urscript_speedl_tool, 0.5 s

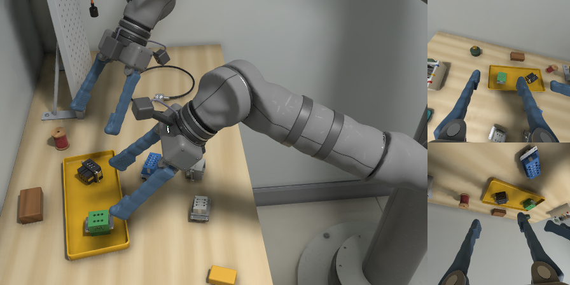R -227 599 702, -44 75 -50, 75 0 -66, 90. L -149 588 513, -72 69 -11, -16 -2 99, 90. Camera 731, 0 69 72, 100 -1 0

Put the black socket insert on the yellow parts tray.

speedl(in_tool([-0.001, 0.000, -0.006, 0.00, 0.00, 0.00]), a=5) # right
rq_move(69) # right
speedl(in_tool([0.000, 0.000, 0.000, 0.00, 0.00, 0.00]), a=5) # left
rq_move(70) # left
